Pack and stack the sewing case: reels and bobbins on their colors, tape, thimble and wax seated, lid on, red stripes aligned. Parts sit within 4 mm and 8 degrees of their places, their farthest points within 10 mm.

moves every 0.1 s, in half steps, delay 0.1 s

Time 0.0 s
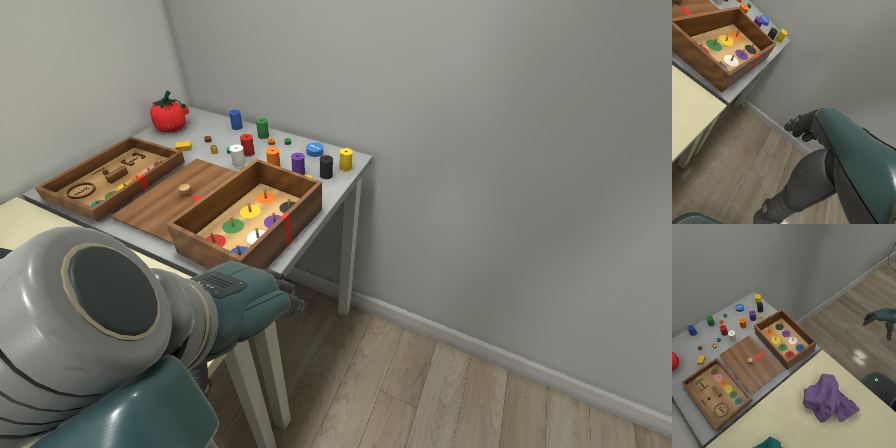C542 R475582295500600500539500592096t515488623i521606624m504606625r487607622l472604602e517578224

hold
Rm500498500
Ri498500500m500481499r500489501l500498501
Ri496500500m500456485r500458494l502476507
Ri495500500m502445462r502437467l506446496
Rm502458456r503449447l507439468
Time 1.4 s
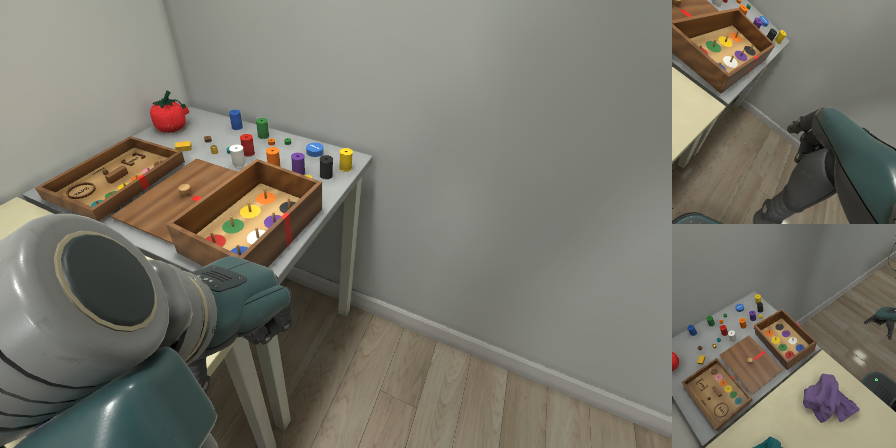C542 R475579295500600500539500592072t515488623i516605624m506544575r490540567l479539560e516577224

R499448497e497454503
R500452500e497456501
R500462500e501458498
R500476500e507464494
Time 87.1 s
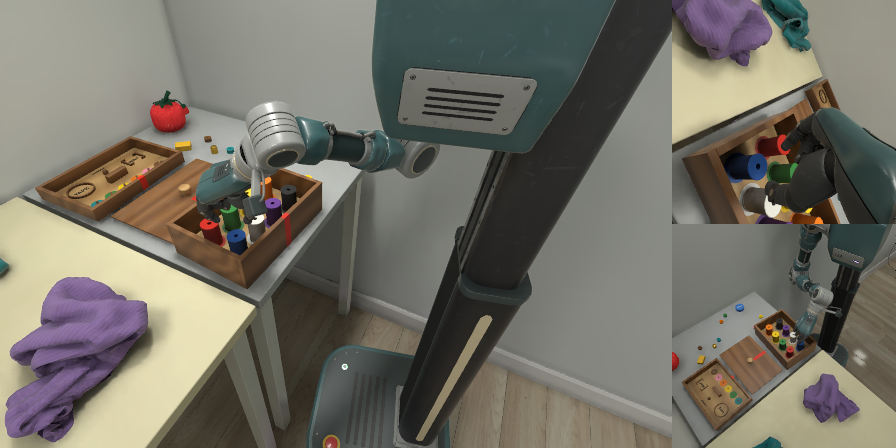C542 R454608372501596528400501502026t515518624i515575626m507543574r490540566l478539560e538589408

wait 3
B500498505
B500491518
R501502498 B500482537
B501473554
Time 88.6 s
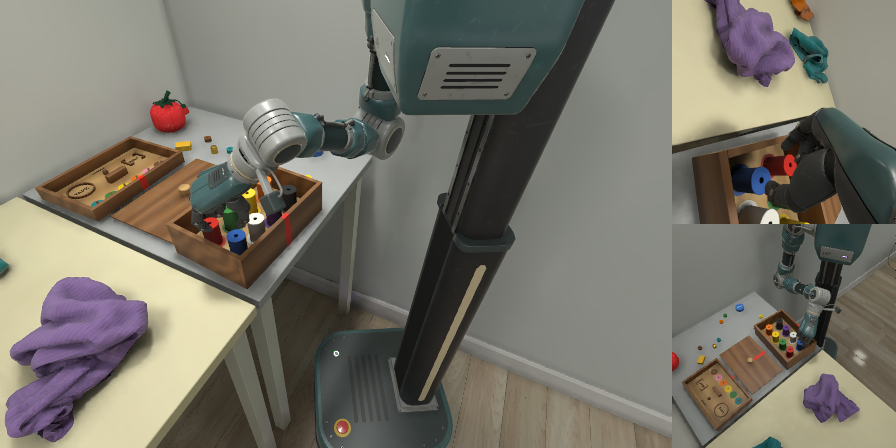C542 R452609367494596527403501476026t515518624i515575626m507543574r490540566l478539560e524589424

hold
hold
hold
hold
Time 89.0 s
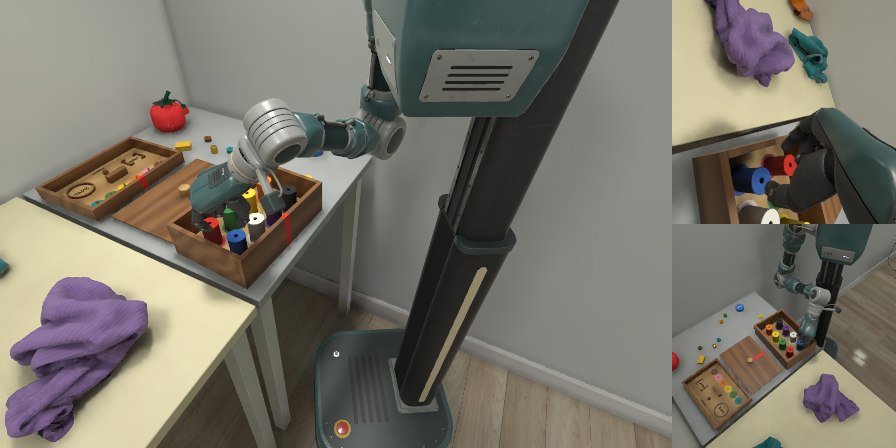C542 R452608367494596527403501477026t515518624i515575626m507543574r490540566l478539560e524589424

hold
R487488510500504500500t500504500i500495500
R470480526497506501500t500505500i500494500
R444480546496512500500i500494500
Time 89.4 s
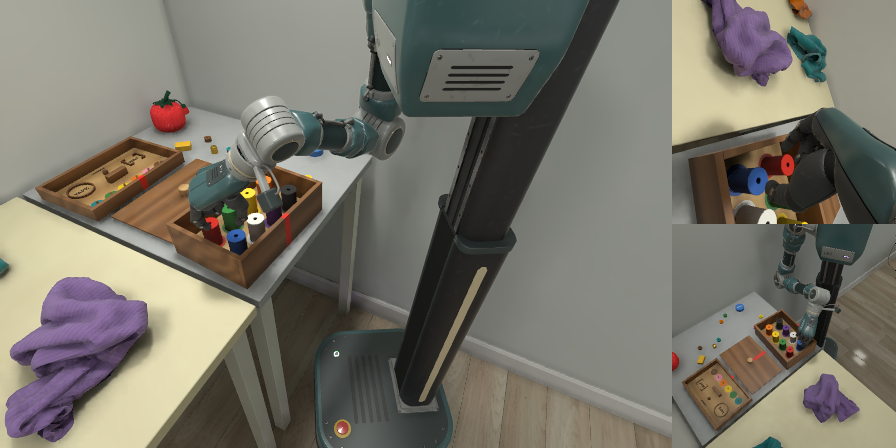C542 R450607369495596527402501478024t515520624i515573626m507543574r490540566l478539560e523589424

R426488560494516500500t500504500i500495500
R414496568491518501500t500503500
R412500572490518503500t500504500
R411502574492520503500t501502500i501496499
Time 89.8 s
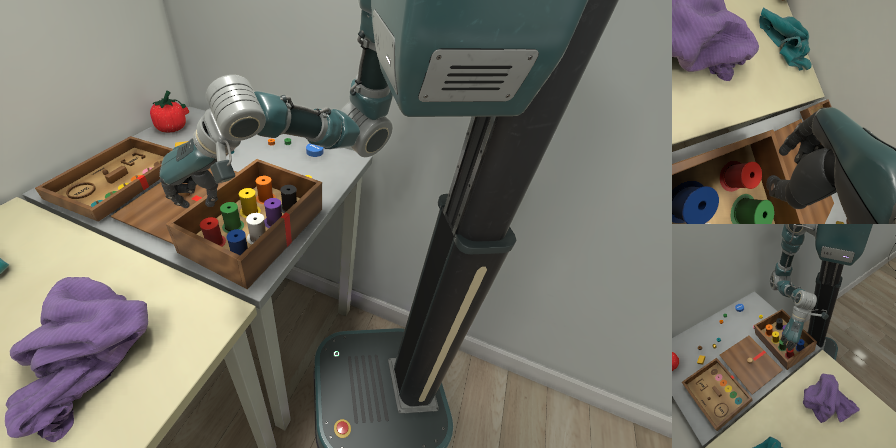C542 R435605381498598522401500489016t515524624i515568626m507543574r490540566l478539560e517588426

R411504574493520501500t500506499i501492498m500500498r500501499l501500498
R412508572493520501500t500501500i500499500m499500500r500500501l501500500e454488518
R412510572493520501500i500503500r500500501
R414512573492518503500i499504501
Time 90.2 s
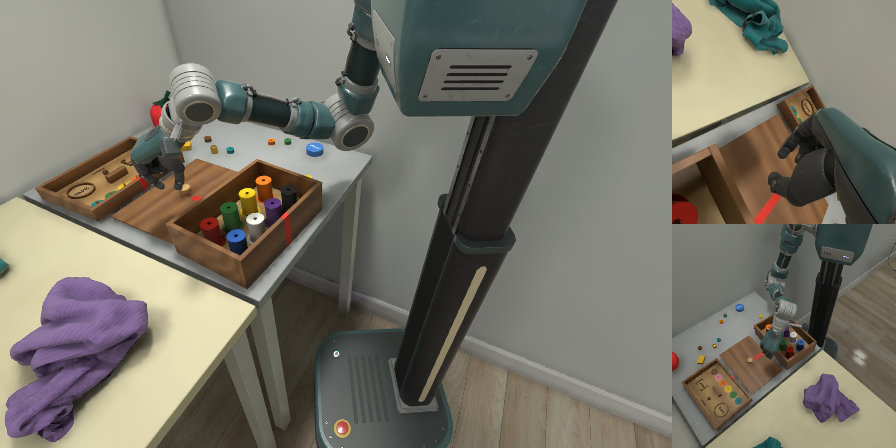C542 R416607396500599517400500503010t515528624i515563625m506543573r490540566l479539559e508587429

R414512573492518503500m500500501
R414514573493518501500
R413514570493520501500
R413518570493520501500
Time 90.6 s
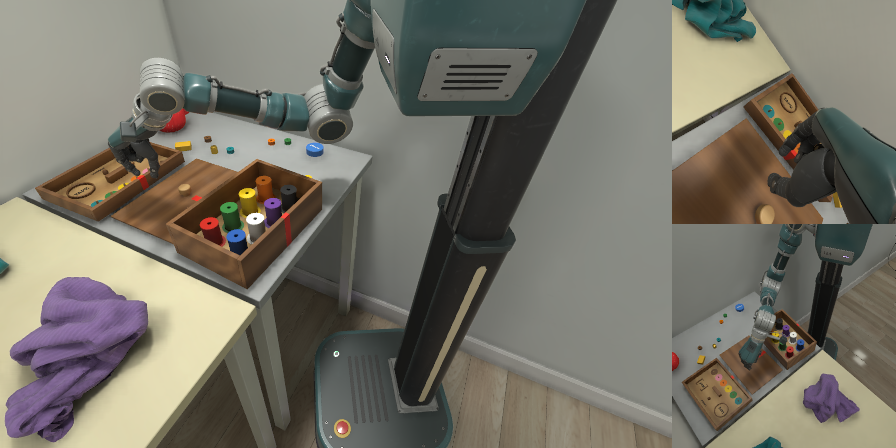C542 R397610411502599511401500517013t515527624i515567625m506543574r490540566l479539560e497583431

R415520571492520503500
R417522572492518503500
R417524572492518503500
R418528568493518501500
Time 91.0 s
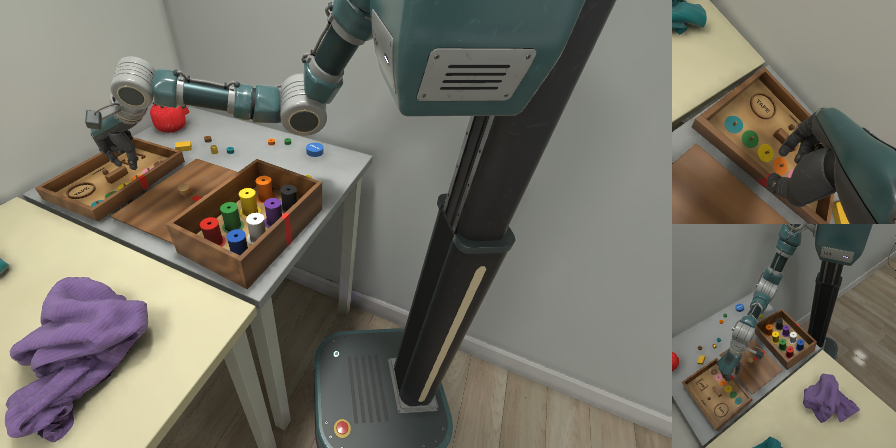C542 R379615426502600505405501530013t515527624i515567625m506543574r490540566l479539560e485578430

R423532561495518502500
R442534546497512503500
R466534529499508502500
R487522512
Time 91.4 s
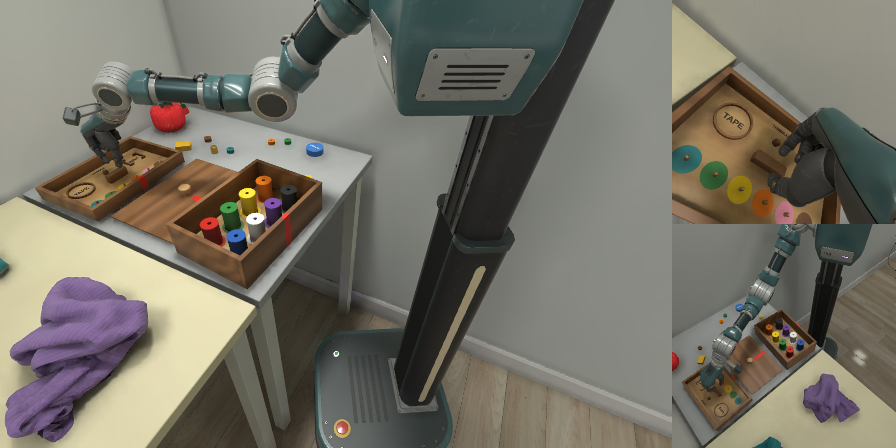C542 R364622438502600500408502540013t515527624i515567625m506543574r490540566l479539560e471570429

hold
hold
hold
hold
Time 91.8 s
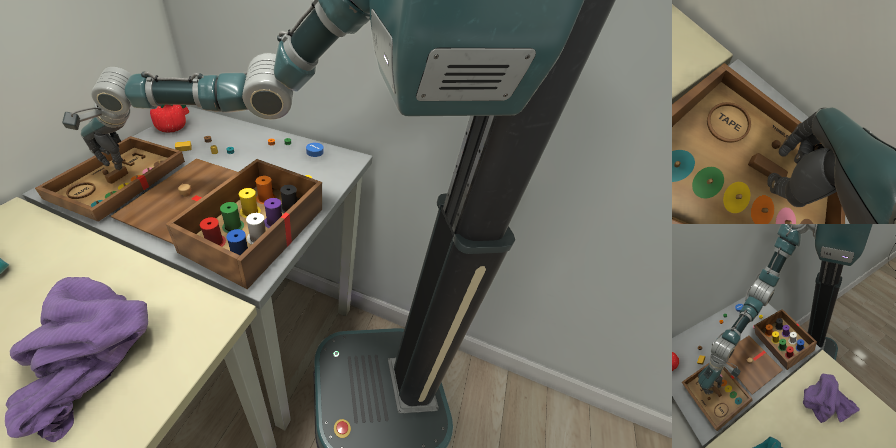C542 R363624439502600501409501541013t515527624i515567625m506543574r490540566l479539560e468568428

hold
R503512499
R504524500499500502500t500503500i500497500
R504528500t500505500i500495500
R503524499i500494500
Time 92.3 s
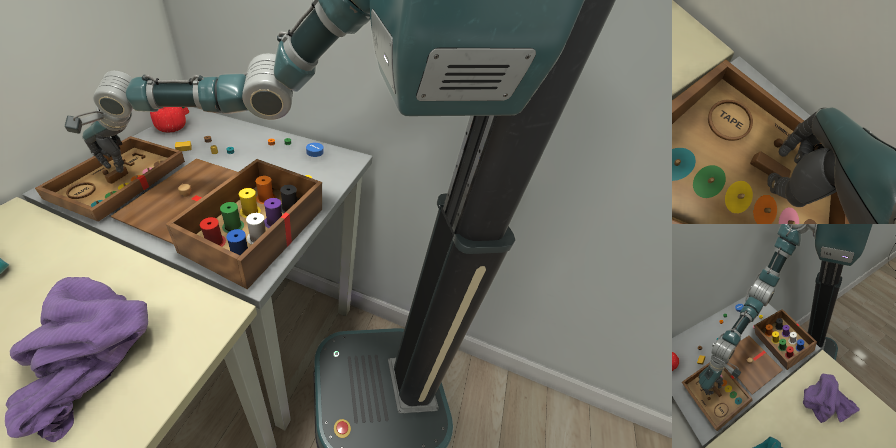C542 R363627439501600500409501541012t515527624i515566626m506543574r490540566l479539560e468568428

R503516499t500504500i501494500
R503510499t500504500i501494500
R503504499t500504500i500498500
Rt500502499i500496498
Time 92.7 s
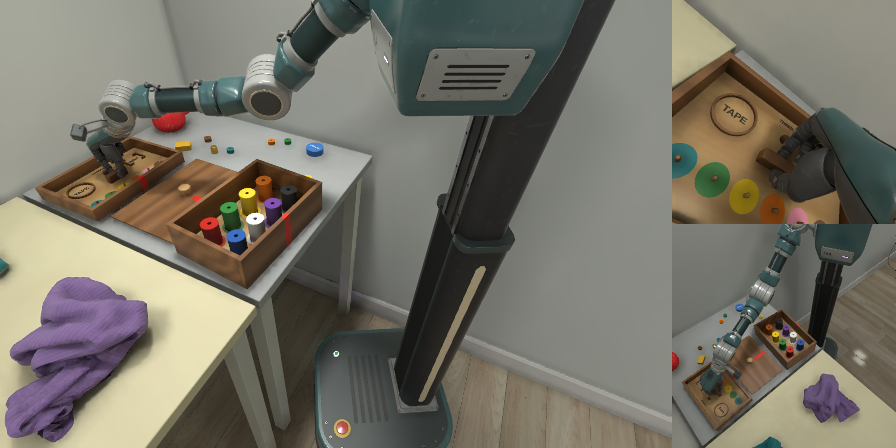C542 R363631439501600500409501541004t515532624i516560626m506543574r490540566l479539560e468568427

Rt500507498i501491497m500500498r500500498l500500499
Rt501511496i502486495m500500497r500500497l500500497
Rt501513496i502486495
Rm500500497r500500497l501500497
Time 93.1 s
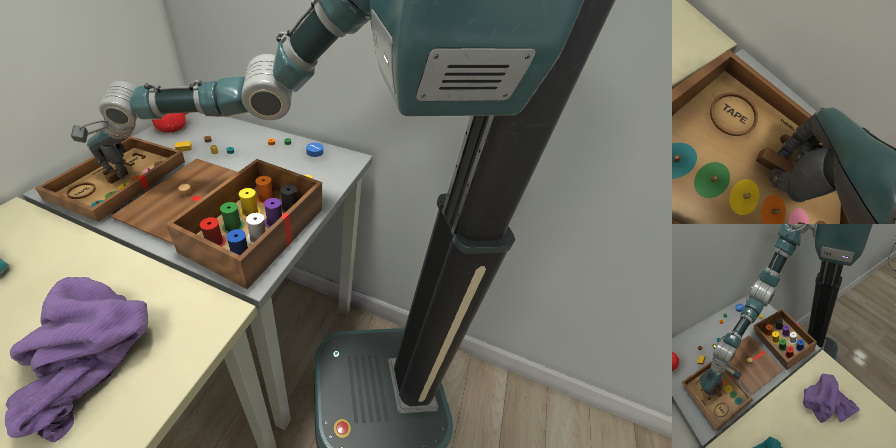C542 R363631439501600500409501541003t515533624i516558625m506544572r490540564l479539558e468568427

Rm500500497r500500497
Rm500500497l501500498
R503496497t501513496m500500497r500500497l500500498
hold
R503494499m500500497r500500497l500500498
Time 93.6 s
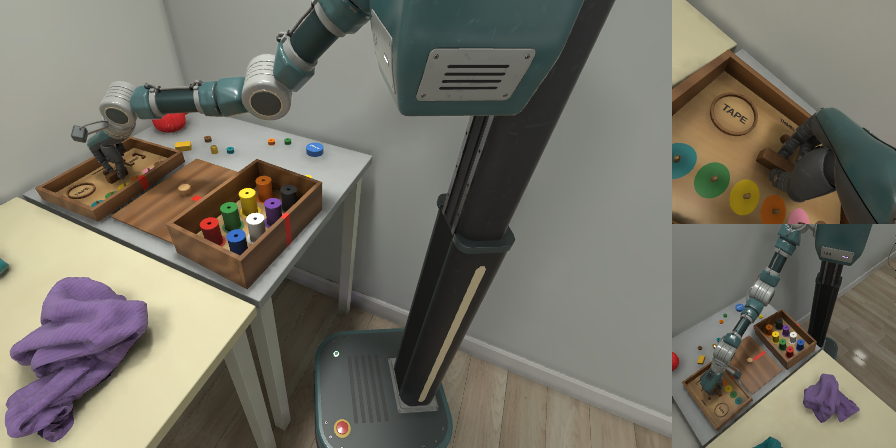C542 R363631439501600500409501541003t515533624i516558625m506544569r491540561l479540555e468568427

hold
R503496499m500500497r499501498l500501498
R503496499500500500500
R503492499t502514496m500500497
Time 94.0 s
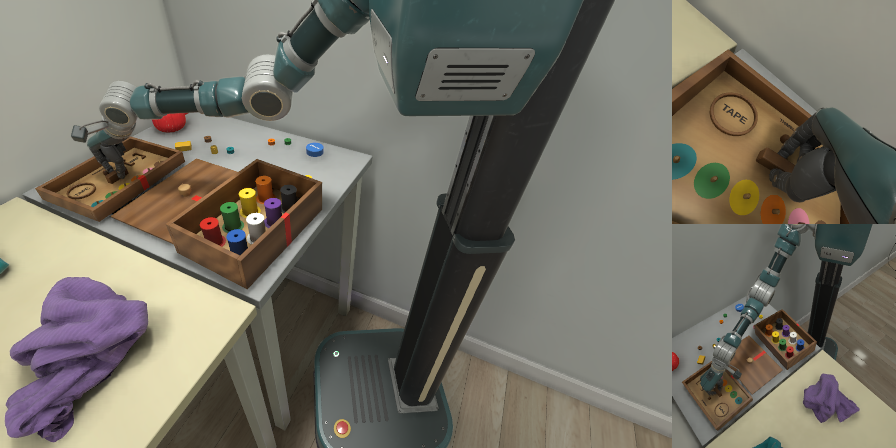C542 R364631439501600500409501541003t515533624i516558625m506544565r490540558l479540552e468568427

R503480499m500501498r500501499l500501499e495480502
R503464499e495462502
R501446498e495450502
R503434497r500502499e497452503
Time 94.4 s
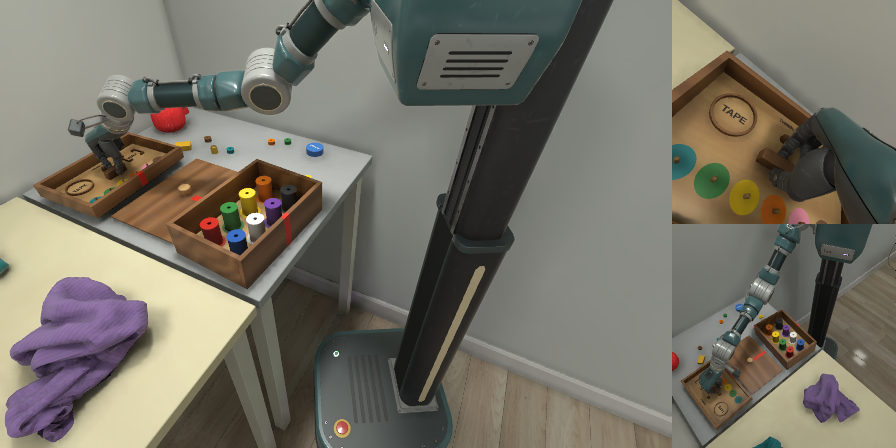C542 R364627439501600500409501541003t515533624i516558625m506545563r490541557l478541551e468565427

R503436497e497452503
R503448499e494450500
R503454499e492450499
R501452498e494450500
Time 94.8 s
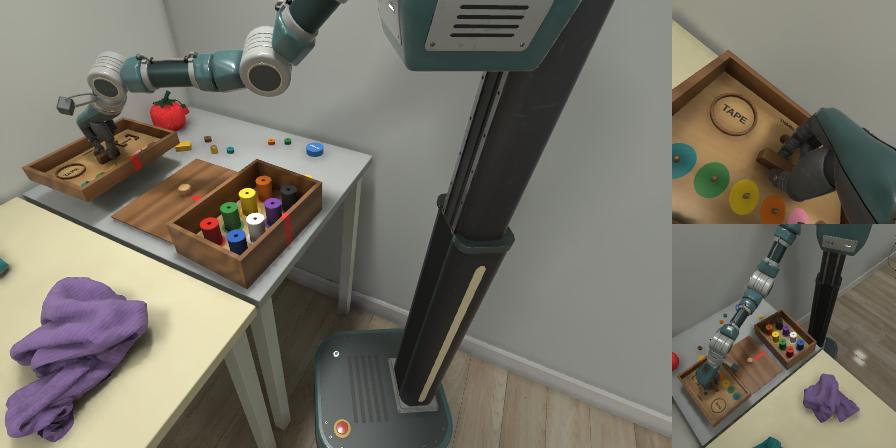C542 R364616439501600500409501541003t515533624i516558625m506545563r490543556l478541551e468556428

R503450497e494452500
R503454497e494450498
R503464497e491450496
R503478499e491466496
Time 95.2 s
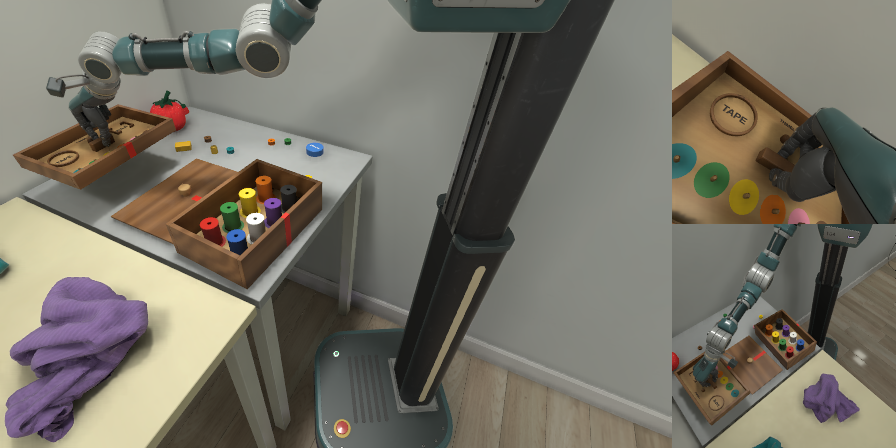C542 R364607439501600500409501541003t515533624i516558625m506545563r490543556l478541551e469547428

Re492486499
hold
hold
hold
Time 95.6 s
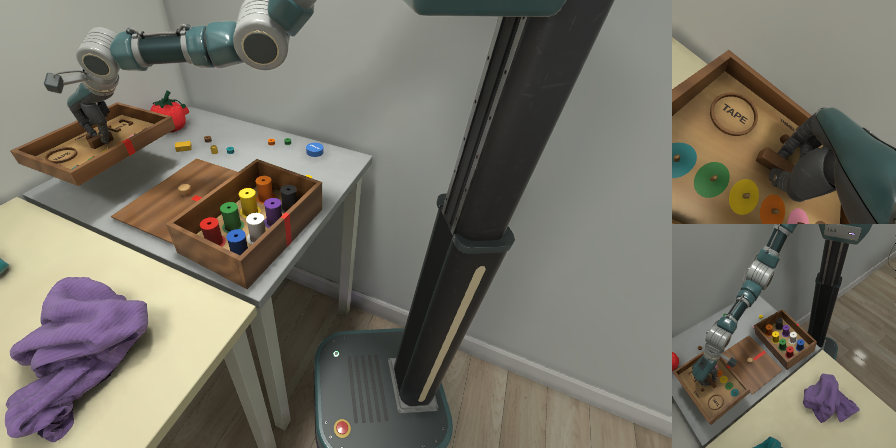C542 R364606439501600500409501541003t515533624i516558625m506545563r490543556l478541551e468543427

R506478496
R512462492
R535458482500502500500
R562464471
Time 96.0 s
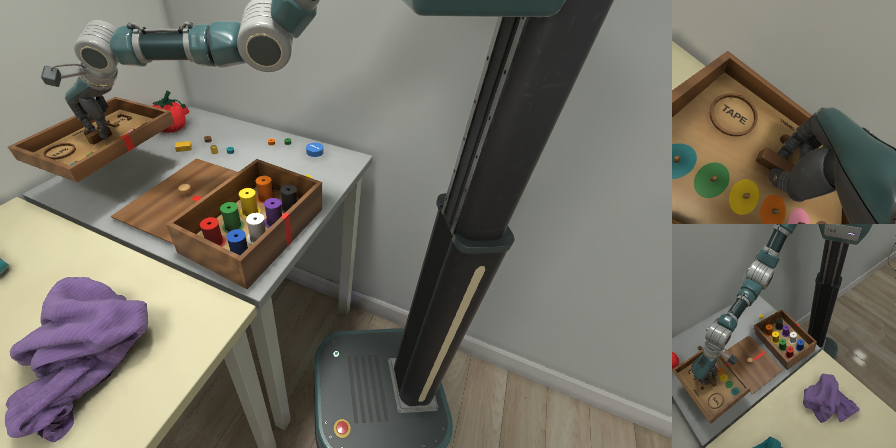C542 R365602438501600500409501541003t515533624i516558625m506545563r490543556l478541551e470544428

R581474462500502500500
R581478460500502500500
R582486458
R582488458500502500500
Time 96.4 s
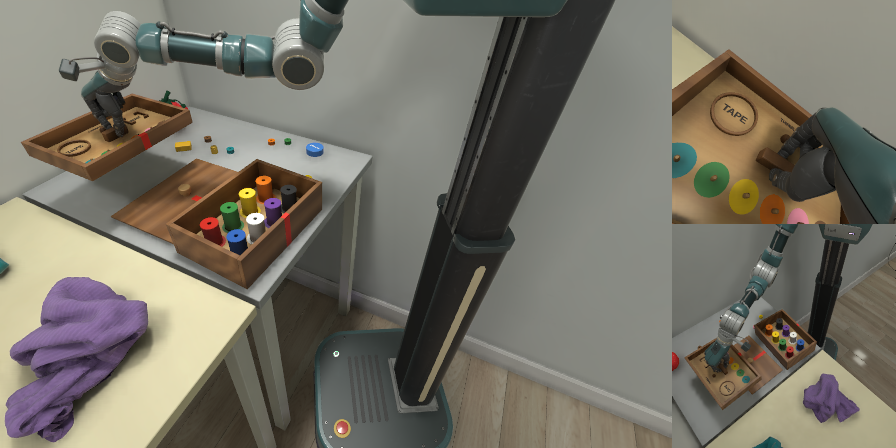C542 R380597431501600500410501543003t515533624i516558625m506545563r490543556l478541551e483553430

R582492458
R584492459500502500500
R584494459499504497500e564520498
R584496459
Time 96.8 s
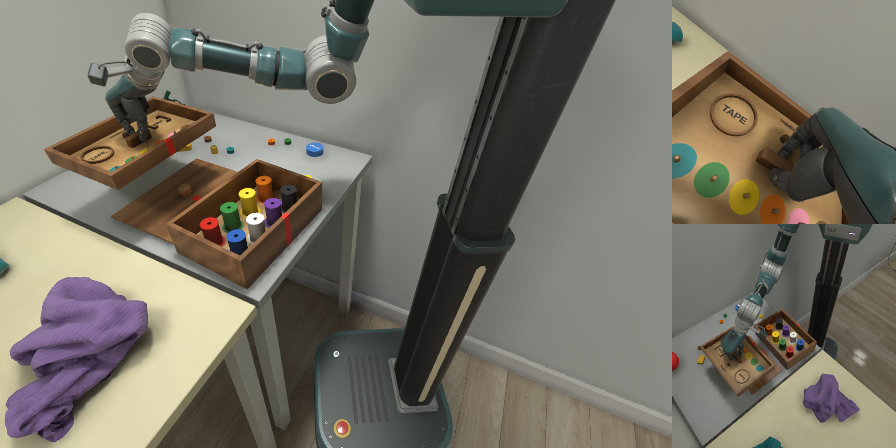C542 R397596423501600500410500544003t515533624i516558625m506545563r490543556l478541551e498559429

R582498458
R582498458500502500500
R581500460
R581500460500502500500
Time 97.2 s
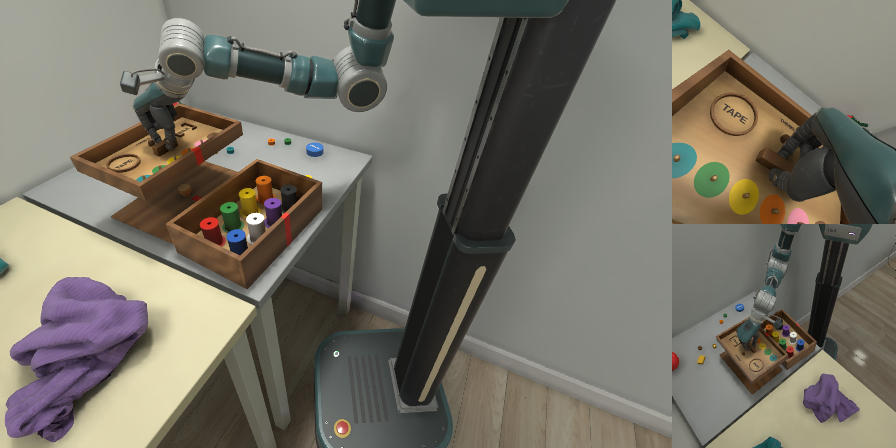C542 R414596415501600500411501546003t515533624i516558625m506545563r490543556l478541551e513563427

R582502458
R583502461500502500500
R581504460500504500500e566494501
R581506460e558488522
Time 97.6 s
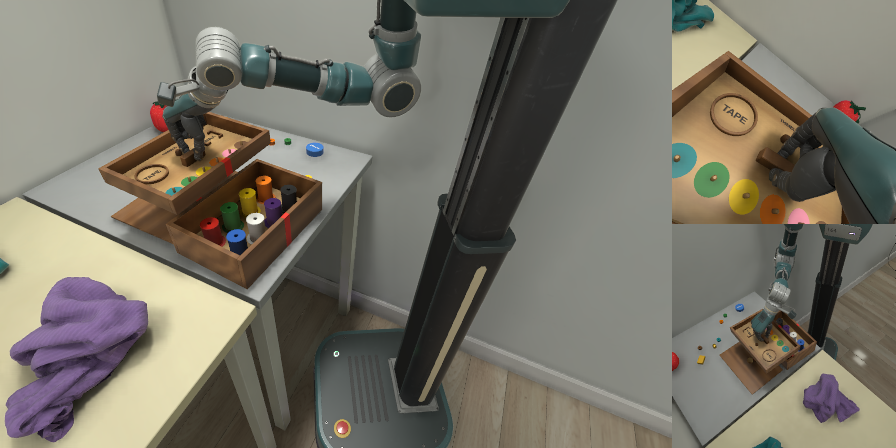C542 R431597408501600500412501547003t515533624i516558625m506545563r490543556l478541551e528564424

R581510460501502498500e557486519
R581512460e565488501
R581516460500502500500e569486489
R576520462500502500500
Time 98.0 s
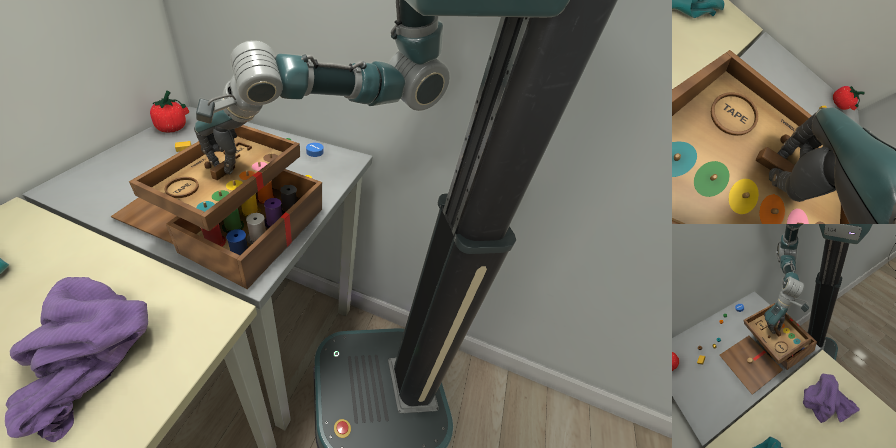C542 R447599400501600500412501548003t515533624i516558625m506545563r490543556l478541551e541561426

R558526470
R535528482e522490509
R516520492e504494517
hold
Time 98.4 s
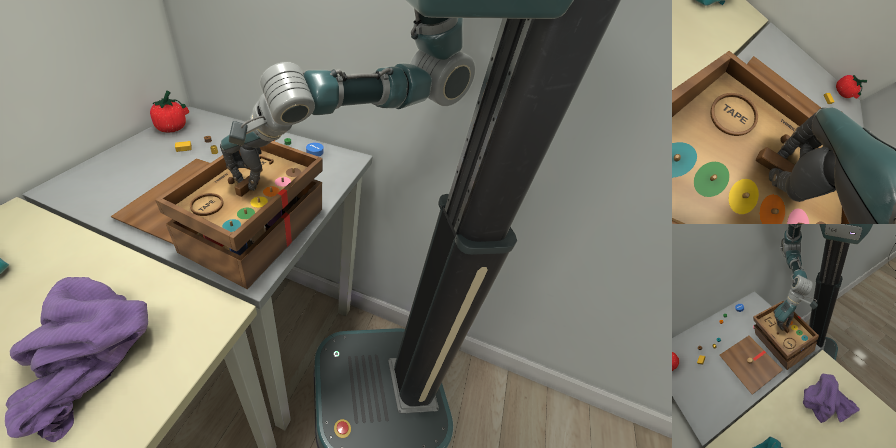C542 R458605395501600500413501549003t515533624i516558625m506545563r490543556l478541551e551559425

hold
R501498498
R501498498
R500502500
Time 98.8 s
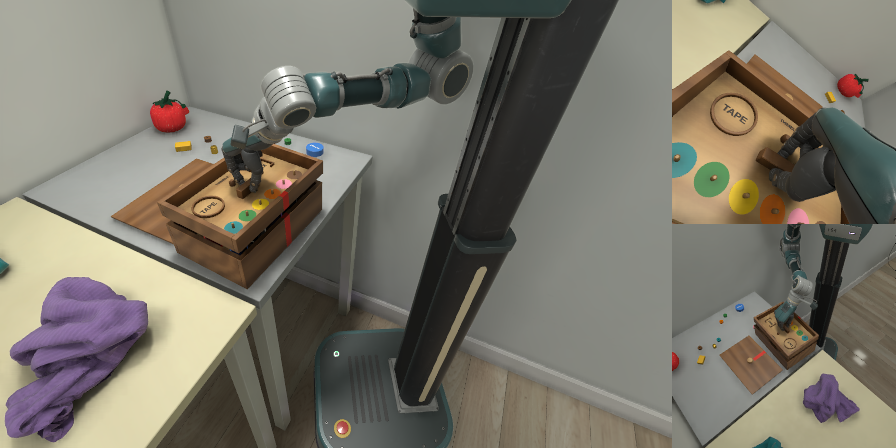C542 R458606395501600500413501549003t515533624i516558625m506545563r490543556l478541551e551558426

R500506500
R499508502497500501500
R499508502
R500510500
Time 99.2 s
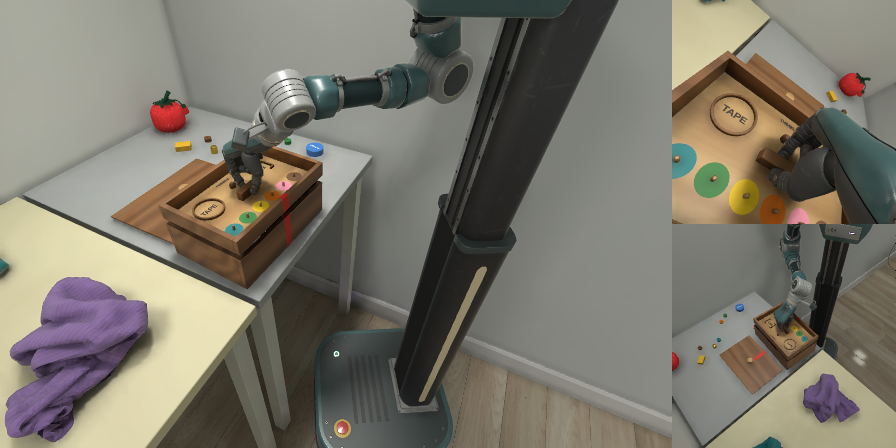C542 R458607395501600499413501549003t515533624i516558625m506545563r490543556l478541551e551558427

R501510498
R501508498
R501508498
R501508498
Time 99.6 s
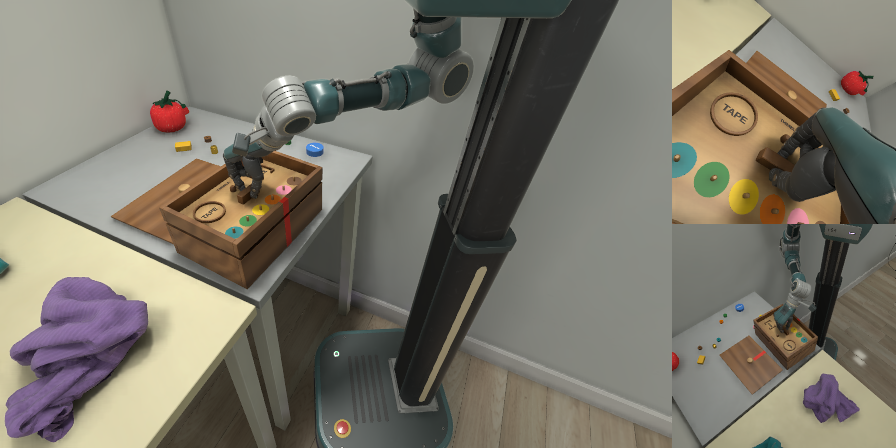C542 R458610395501600498413501549003t515533624i516558625m506545563r490543556l478541551e551558427

R501506498
Rt500514495i502488496
hold
hold
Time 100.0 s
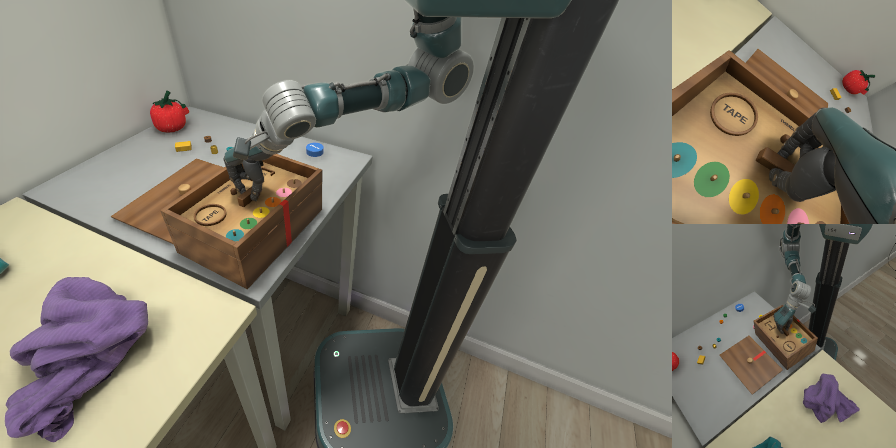C542 R458612395501600499413501549003t515534624i516559625m506545563r490543556l478541551e551558427

hold
hold
R499498497
hold
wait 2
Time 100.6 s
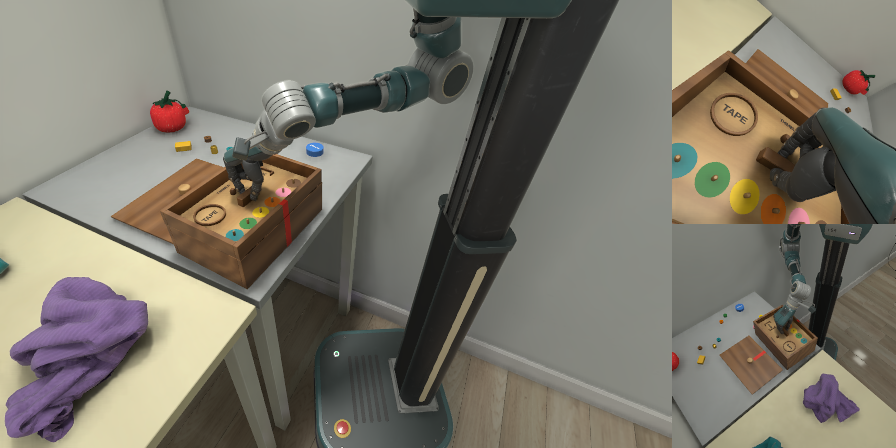C542 R458612395501600499413501549003t515534624i516559626m506545563r490543556l478541551e551558427

R501500498t501507498i501493498
R501502498t500501500i500499500
Rt500499500i500501500
Rt500499500i500502500
Rt500498500i500502500
Rt500498500i499503500
Rt500497500i499503500
Rt500498500i499503500m500500502r500498502l500499502
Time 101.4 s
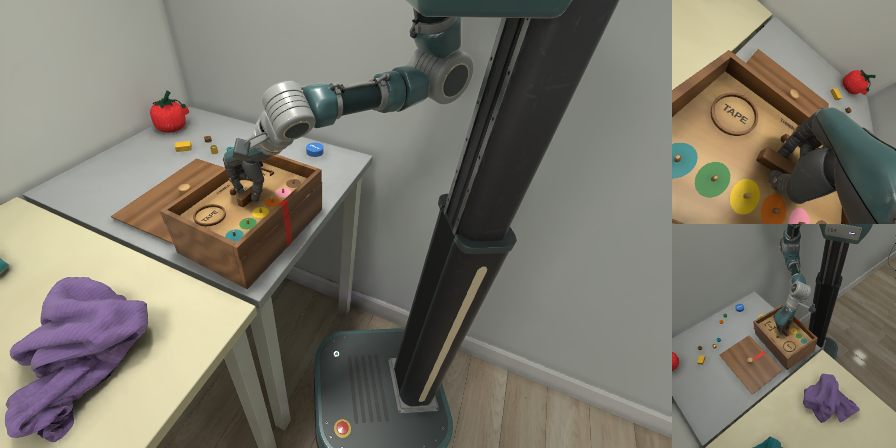C542 R458612395501600498413501549008t515531624i515562626m506545563r490543556l478541551e551558427

R501498498m500500504r500498506l500498505
R501482498m500499505r500500505l500499504
R497464503t500499500i500501499m500499508r500499503
R484452528500504500500t500494500i500505499r500500502l500500502
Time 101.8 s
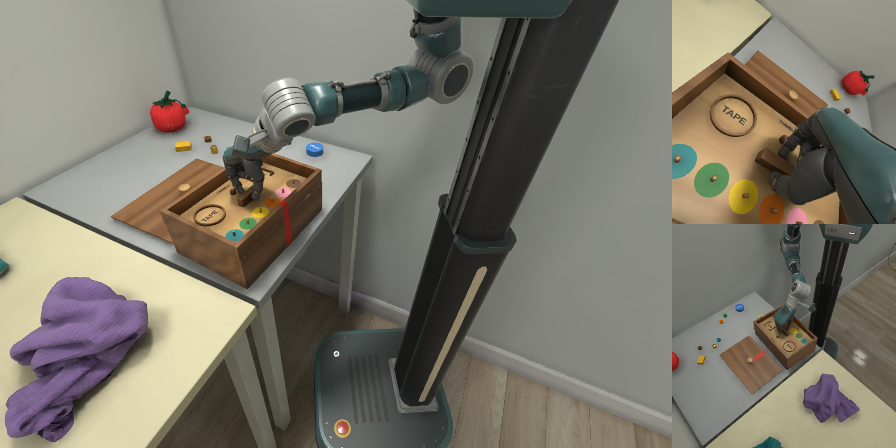C542 R458610395501600498413501549011t515529624i515565626m506544567r490541561l478540555e551558427

R469454559502508501500m500500505r500500502e476500531
R458466582502510501500i500504500r500500502e467498543
R451480592500512500500m500500502r500500502l501500502e465496544
R449492598500512500500r500500502
